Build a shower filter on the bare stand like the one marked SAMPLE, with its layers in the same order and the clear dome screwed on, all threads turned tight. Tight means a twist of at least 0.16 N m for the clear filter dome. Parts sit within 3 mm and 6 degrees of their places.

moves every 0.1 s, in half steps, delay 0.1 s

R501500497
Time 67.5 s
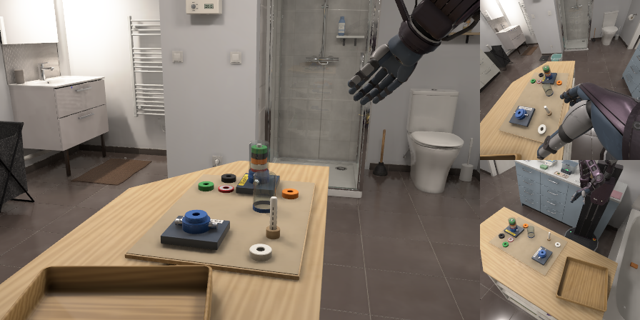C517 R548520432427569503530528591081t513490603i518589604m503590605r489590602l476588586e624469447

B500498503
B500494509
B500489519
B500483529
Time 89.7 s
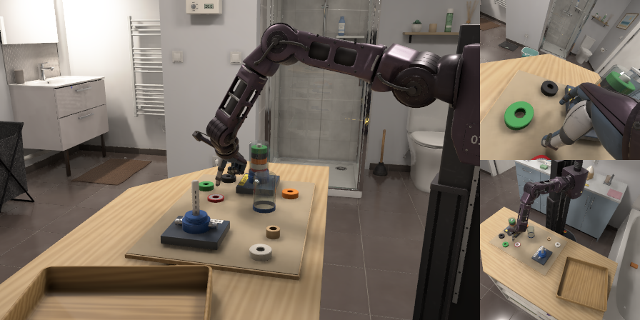C517 R488598538476596513549500587042t512502605i513577606m505537562r492534555l482533550e525502504

R479488433505470507500
R483502444503472507500
R488514464502478506500
R495524482502482506500
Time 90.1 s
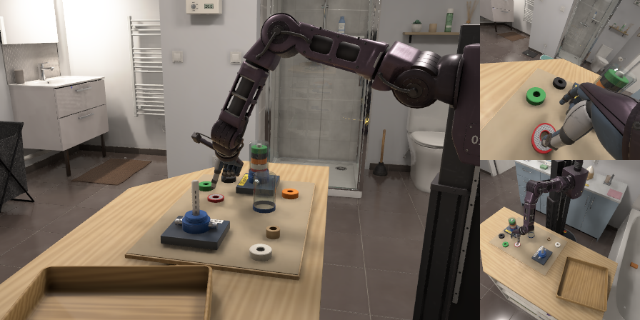C517 R484599528470595511532500595042t512502605i513577606m505537562r492534555l482533550e524500500

R499522492501488504500
R503512497499494503500
hold
R502498499
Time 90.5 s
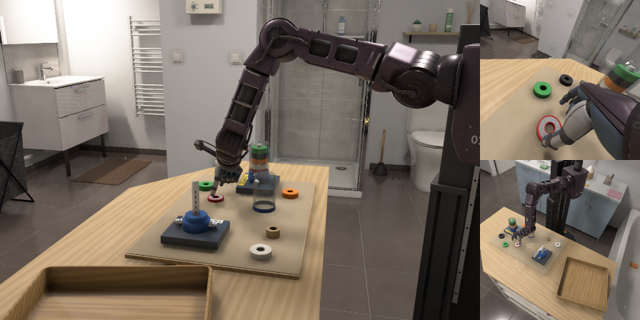C517 R484601527468594509528500596042t512502605i513577606m505537562r492534555l482533550e524502501

hold
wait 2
R501500497t500501500i500498500
R500500494t500506500i500493500m500500499r500500499l500500499
R498502490502500499500t500501500i500498500m500500501r500501500l501500500
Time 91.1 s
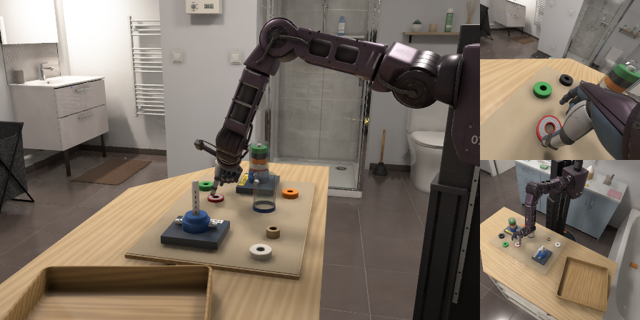C517 R484602527468594509528501596040t512504605i513574606m505537562r492534555l482533550e524502501

R498504490t500507500i500493500m500500499r500500499l500500499
R499506492t500497500i500504500m500500501r500500501l500500501
R500508494
R500510494
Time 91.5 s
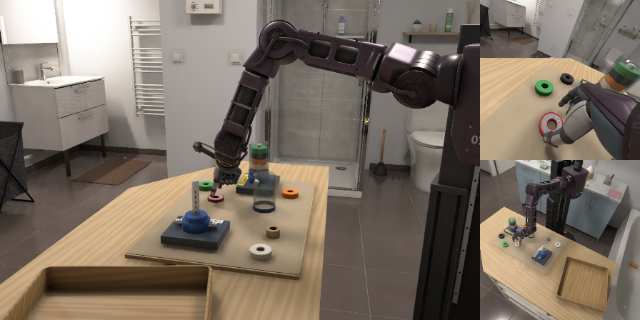C517 R483603526468594510528500596039t512504605i513574606m505537562r492534556l482533550e523504501

R500510496
R501510497l500500499
R502510499
R502510499
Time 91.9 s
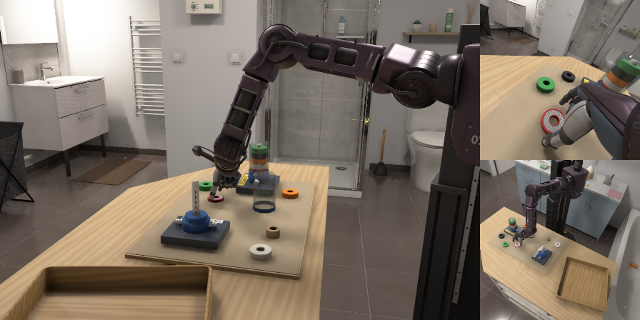C517 R483605525468594510528500596042t512502605i513576606m505537563r492534556l482533550e523506502

R502510499
R502510499
R501508497
R501498497t500501500
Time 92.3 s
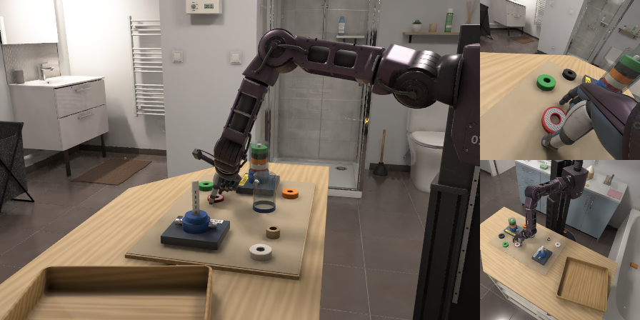C517 R483607526468594510528500596042t513502605i513576606m505537563r492534556l482533550e523508503

hold
hold
hold
hold
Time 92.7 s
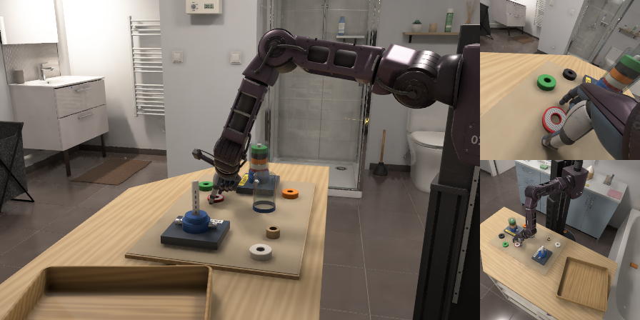C517 R483607525468594510528500596041t512503605i513576606m505537563r492534556l482533550e523508503

hold
R501500497t500505500i500494500
Rt500510500i500489500
Rt500510500i500489500
Rt500509500i500491500
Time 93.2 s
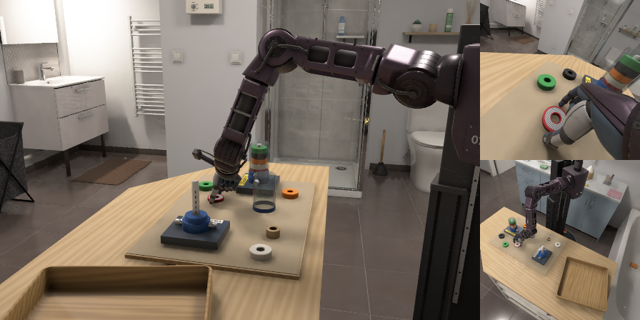C517 R483607525468594510528500596030t513509605i513566606m505537563r492534556l482533550e523508503

R500502500t500509500
Rt500501500m500500499r500500499
Rt500505500i500493499m500500497r500500497l501500498
hold
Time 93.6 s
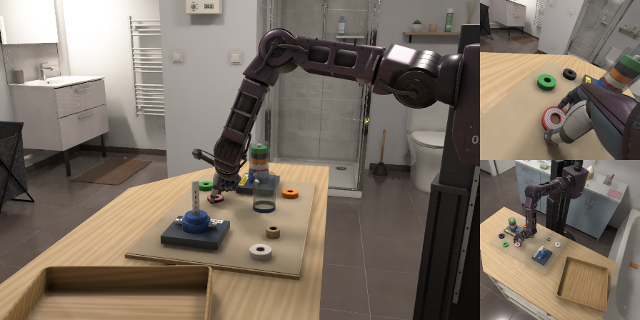C517 R483607525468594509528500596029t513509605i512564606m505537561r492534554l482533549e523508503

Rt501508499i501491498m500500497
Rt500508499i501492499m500500497r500500498l500500498
Rr500500498
Rm500500497r500500498l500500498
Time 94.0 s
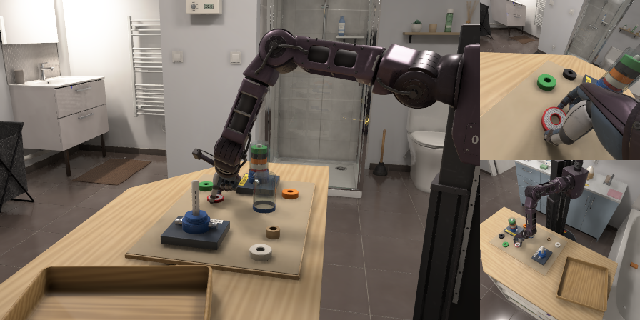C517 R483607525468594509528500596029t513509605i513563605m505537557r492534551l482533546e523508503

hold
Rm500500497r500500498l500501498
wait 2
R502480495500496500500
R499460487500490500500m500501500r500501499
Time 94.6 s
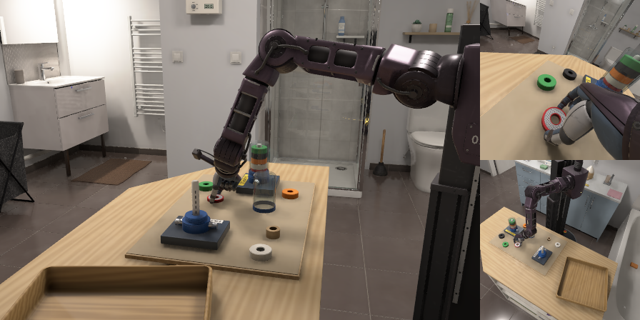C517 R483606525468594509527500596028t512509605i513563605m505537554r492534550l482534544e523507502

R497444463500486500500
R494438438500482500500t501506499i500495499
R490436424502480499500t501505500i500496500m500500501r500501500
R488436419500478500500m500499502r500500501l500500501
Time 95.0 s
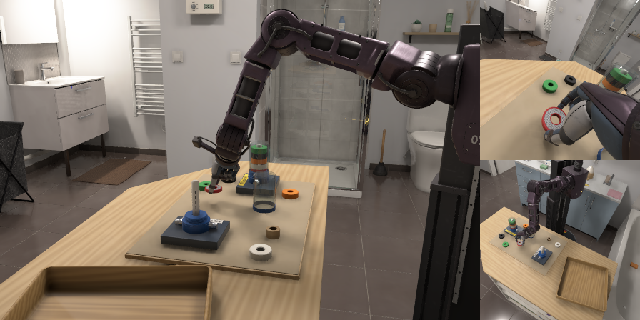C517 R481594514467594505516500599029t513509604i512564605m505538554r492535549l482534544e524495497

R489436414500478500500
R489434414500478500500i501495499m500500502r500500501
R489436414500480500500
R489436414500480500500
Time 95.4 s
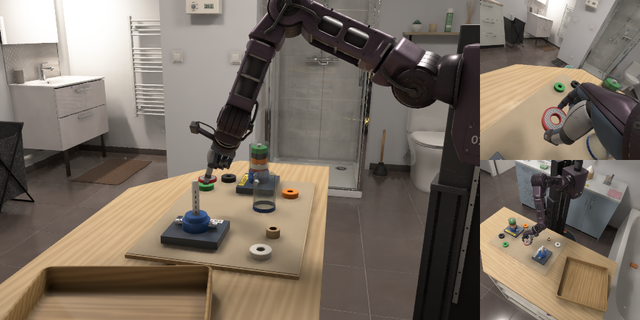C517 R478579495467594500499500600029t513509605i513564605m505537557r492535550l482534545e527485491

R489436414500478500500
R489436416500478500500e514462469
R491442420498480501500t500506499i500495499e514468469
R491452426498480501500t500507499i500494499m500500499
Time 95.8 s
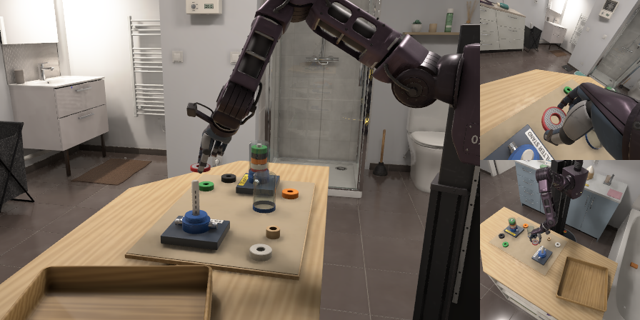C517 R476567478467594495484500599029t513510604i512564605m505537557r492535550l482534545e530477485

R492480439500478500500t501508499i501492499
R495506453500478500500t501509500i501491499m500500498r499501499l500500499
R498528473500484500500
R499532487498488501500
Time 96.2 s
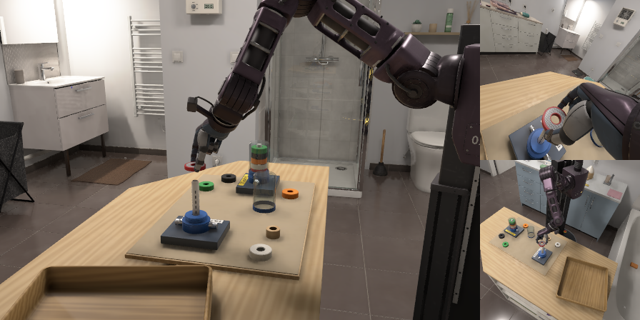C517 R474569469468594491471499596028t513510605i513564605m505537555r491536549l482534545e529477481

R501522497m500500499r500500499
hold
hold
hold
hold
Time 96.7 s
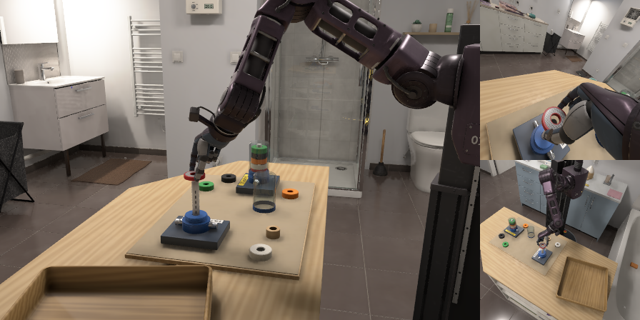C517 R474570469468594489469500595028t513510605i512564605m505537554r491535549l482534544e528479481

R503504501
R503508501
R503510501
R502512499
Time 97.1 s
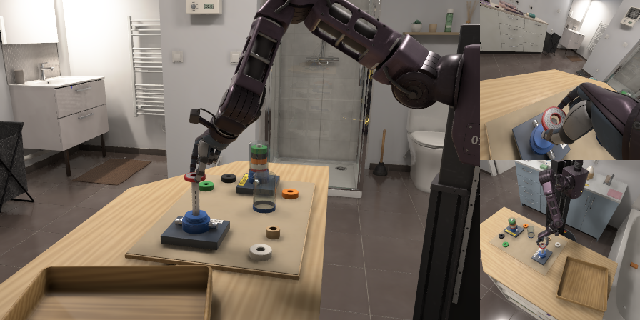C517 R475572469468594489469500595028t513510605i512564605m505537554r491535549l482534544e527480482

R502514499
R502518499
R502526499
R502534499
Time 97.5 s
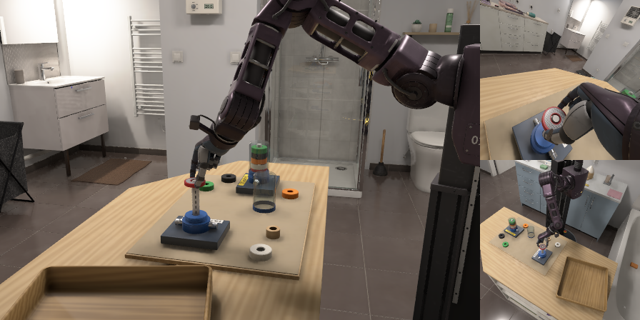C517 R475576469468594489469500595028t513510605i512564605m505537554r491535549l482534544e526483481

R502538499
R502538499
R503538501
R502536499
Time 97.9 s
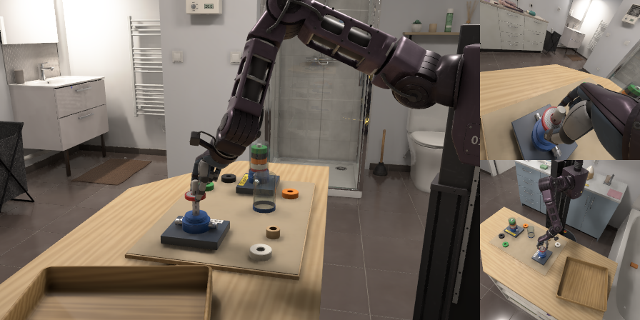C517 R474584469468594490469500595028t513510605i512564605m505537554r491535549l482534544e522489480

R502538499
R502536499
R504528499e489522489
R504516499t500508499
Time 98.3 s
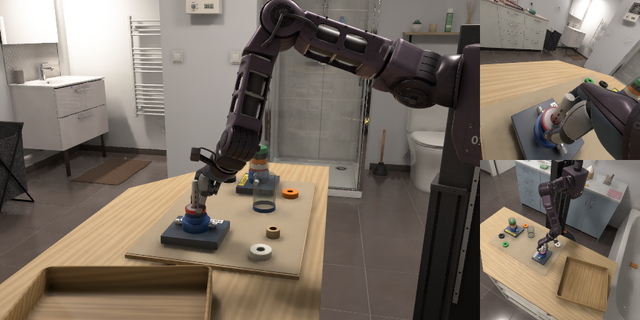C517 R475592469468594490469500595028t513510605i512564605m505537554r491535549l482534544e520495479

R502506499
hold
hold
Rt500506500i501494500
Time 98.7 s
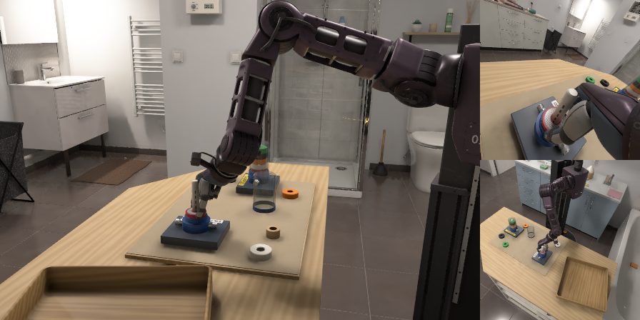C517 R474593469468594489469500595028t513510604i512563605m505537554r491535549l482534544e519495478

Rt500505500i501495500m500500501r500500501l501500501
Rt500503500i500497500
Rt500501500i500500499m500500499r500500499l499500500
Rt500498500i499502500m500500499r500500499l500500499
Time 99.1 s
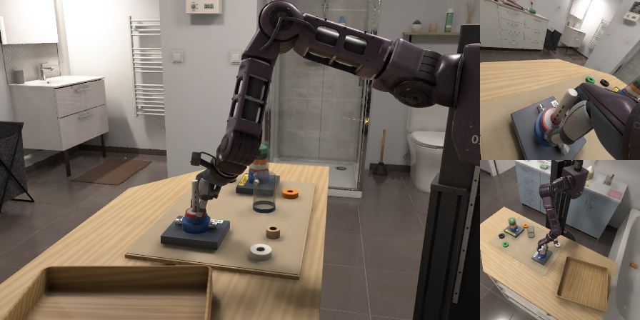C517 R475592469468594489469500595030t512509605i513565605m505537554r491535549l481534545e519495478

R502498499t500496500i500504500
R502492499500496500500t500490500i500512500m500500502r500500502l501500501
R502482499500488500500t500489500i500514500m500500505r500499504l500500503
R502468499502480499500t500494500m500499506r500500503l500499503
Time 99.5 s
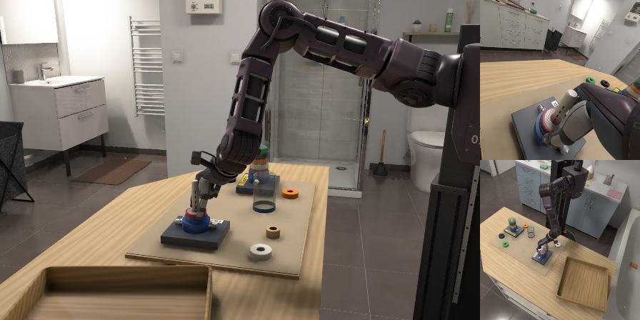C517 R474590469469594488464500593046t512499605i512578606m505537557r492535551l482534546e520494479

R503454501502472499500m500500505r500500503
R503444501501466502500i500501500m500500503l500500501
R501440502501462502500m500500502r500500502l501500501
R501440502500462500500l501500501
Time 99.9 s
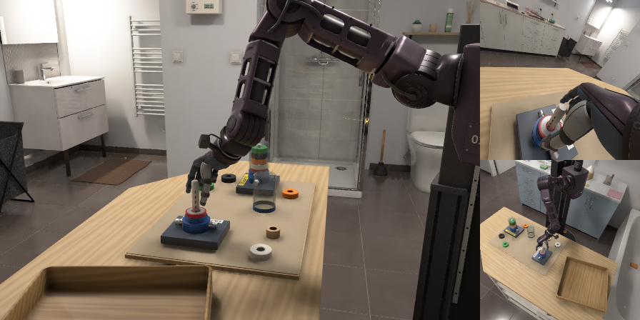C517 R474581469472594482445500584047t512499605i512580606m505537561r492535553l482533548e525484484

R502440499502462499500r500500501l500500501
R504444499502460499500l500500501
R506450498502460499500r500499501l500500501e537458518
R509462495500462500500e533472530
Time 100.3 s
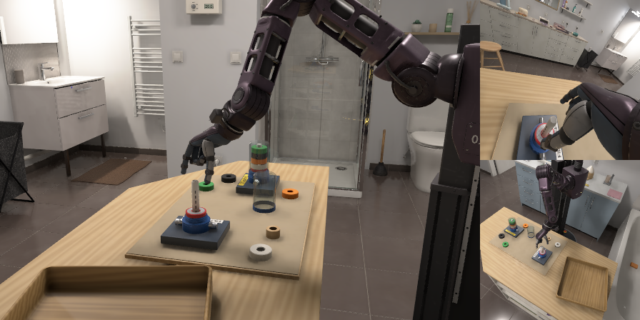C517 R475570469478595476424499565047t512499605i512580606m505536562r492535554l482533549e533474488

R512470491500462500500l500500501e528486545
R515478490500460500500r500500501e526500557
R519486488501460502500e521508556
R524498484500460500500e516516554
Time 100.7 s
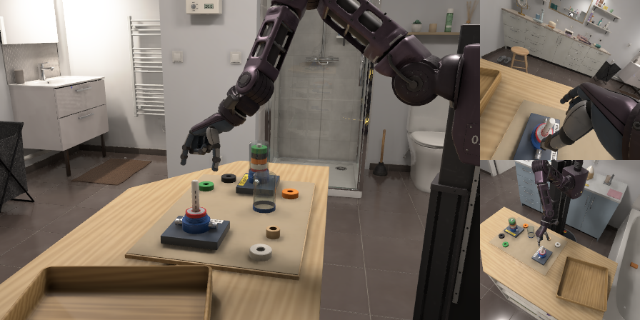C517 R479565467486594470408499539047t512499605i512580606m505536562r492534556l482533550e539472498

R527506481502462499500l501500500e510524554
R529516480502462499500e505534554
R533524479500460500500e503540552
R536532478500460500500e500548549
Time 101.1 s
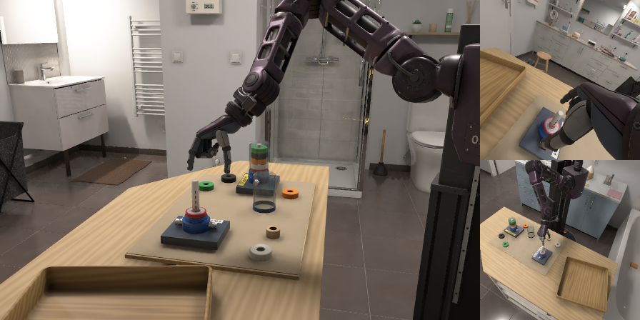C517 R485569463495595468401499511047t512499605i512580606m505536562r492534556l482533550e541478509

R538536475500462500500e498554546
R537538473500462500500e496556540
R539538472500462500500e495552532
R541540472502460499500e495548527
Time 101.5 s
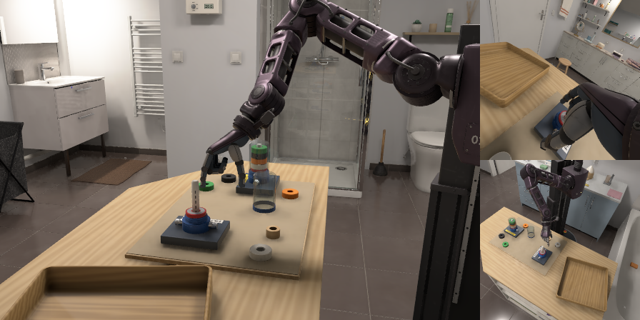C517 R492575459503595468401499487047t512499605i512580606m505536562r492534556l482533550e540489518

R539540474502460499500e492550518
R538540475500460500500e494544517
R538540475500462500500e492542512
R539540472502462499500e485540501
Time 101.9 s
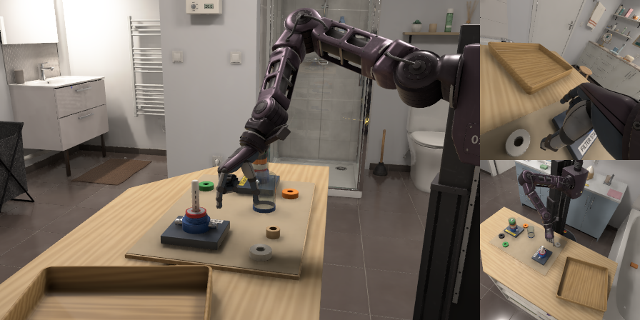C517 R500584454512595471408499460047t512499605i512580606m505536562r492534556l482533550e539499521

R539538472502460499500e483536496
R538538475500462500500e485532495
R533538479500464500500e483530489
R525538482502468499500e478522483
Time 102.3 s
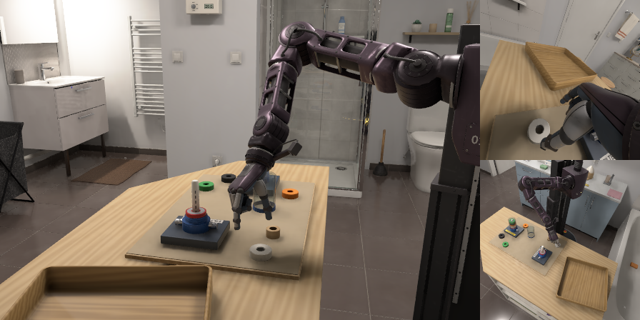C517 R507592449519595476423499437047t512499605i512580606m505536562r492534556l482533550e535506520

R518536487502470499500e476518477
R512532491500474500500e479514478
R506528493500480500500e481510479
R503520497500488500500e489510487
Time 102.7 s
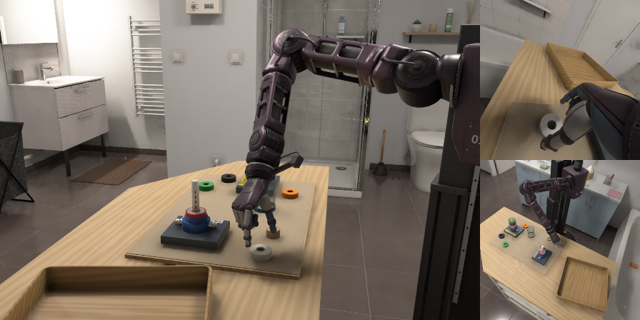C517 R510599447523595480436500423047t512499605i512580606m505536562r492534556l482533550e531509516

hold
hold
hold
hold
hold
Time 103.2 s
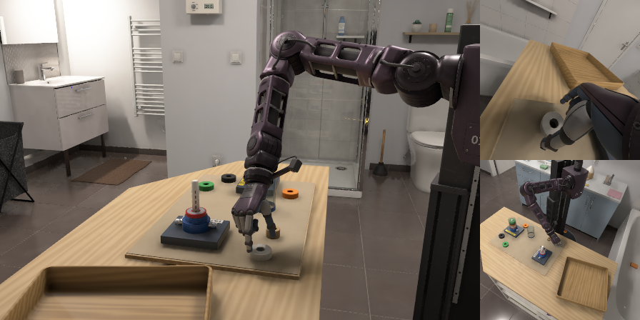C517 R510600447524595480437500422047t512499605i512580606m505536562r492534556l482533550e531510515

R500506500t500511500i500490500
R499514503
R499522503t500510500i500491500
R500524500t500509500i500491500
R501520497502498499500t500499500i500499500
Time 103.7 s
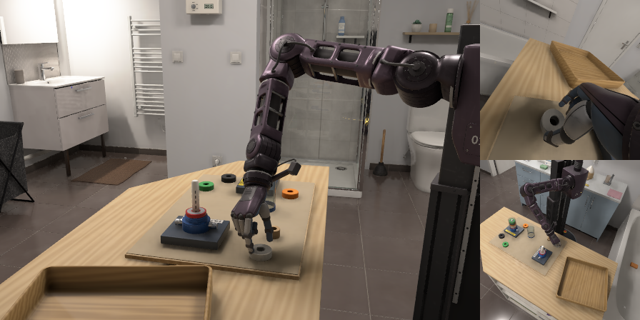C517 R510603448524595480437500422031t512510605i512570606m505536562r492534556l482533550e530513516

R501514497t501504499i501494499m500500499r500500499l500500499
R502508499t500499499m500500501l500499500
Rt500506499i501490498m500500499l500500499
Rt500511499i501487498m500500497r500500497l500500498
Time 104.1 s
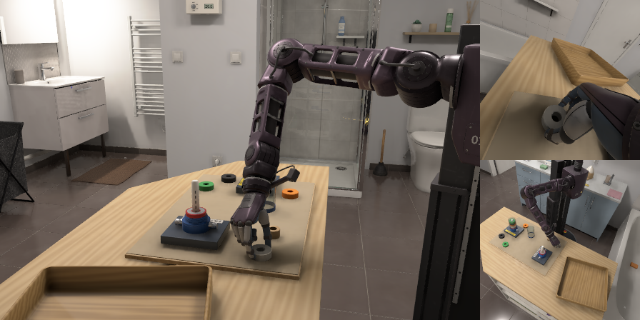C517 R509606447524595481438500422027t513511604i513565605m505536562r492534555l482533549e529514515

Rt501514498m500500497l501500498
Rt501515498i501487498m500500497l501500498
Rt501515498m500500497r500500498l501500498
Rr500500498
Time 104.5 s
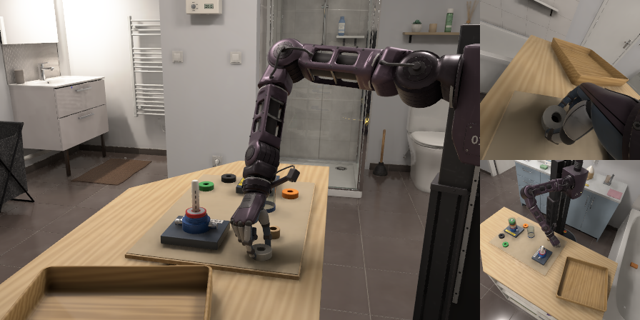C517 R509606448524595481438500422025t513512604i513563605m505537558r492534552l483533547e529514515

Rm500500497r500500498l500500498
hold
R502494499501506502500i502486497m500500498r500500498l500500498
R502482499501512502500
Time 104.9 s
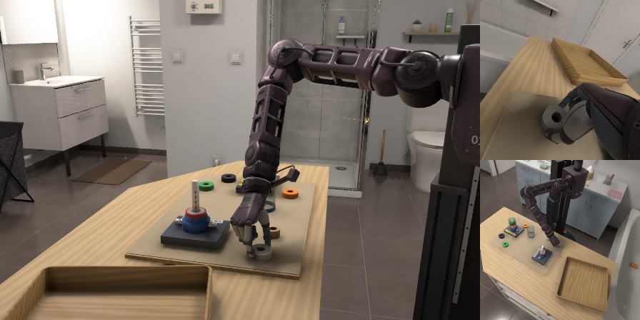C517 R509605448524595481437500422025t513512604i513563605m505537555r492534550l482533545e530514515

R502468499500522500500m500501498r500501498l500501499
R501460502500530500500e528496534
R497454503500534500500e535500540
R492452507500536500500e533498537
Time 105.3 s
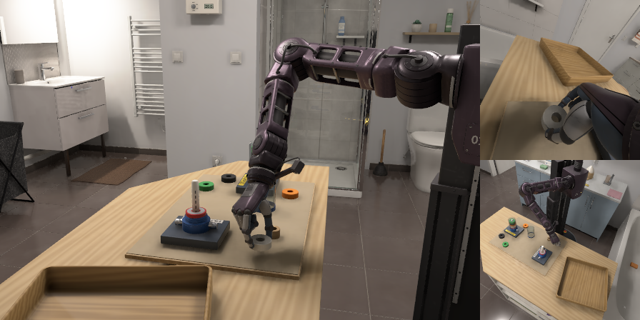C517 R509598448519595477423500436026t513512604i513563605m505538553r492535548l482534544e536514522

R489452511500538500500r500501499l500501499e527492526
R483454511500540500500
R481458512500538500500
R475458514500538500500
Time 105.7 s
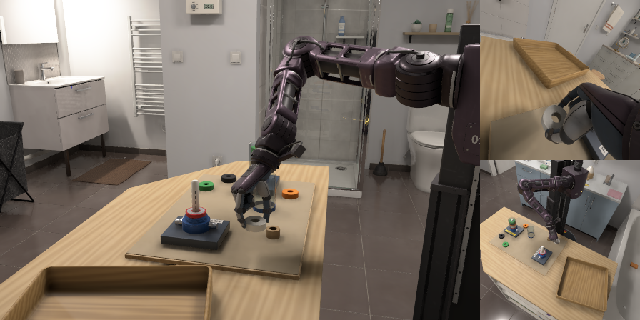C517 R505588450512595472409500459026t513512604i513563605m505538553r492536547l482535543e540512527

R472460517500540500500
R468462518500540500500
R465464522500540500500
R465464522500538500500
